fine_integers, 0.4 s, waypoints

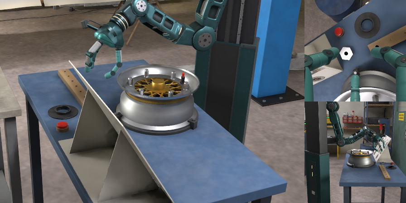R 397 -344 174, 29 -30 -91, -90 24 -37, 67, tips 0 -42 152, 36 21 152, -36 21 152. Base. Camera 1812 284 813, -86 -26 -44, -31 95 4
39745,-34402,17396,-17912,24257,-6564,6707,0,-4206,15221,3617,2088,15248,-3610,2084,15211,0,0,0

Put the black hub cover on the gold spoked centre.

41475,-44681,9163,-13305,27957,-2470,6695,0,-4213,15219,3610,2118,15241,-3600,2113,15204,2,0,-2
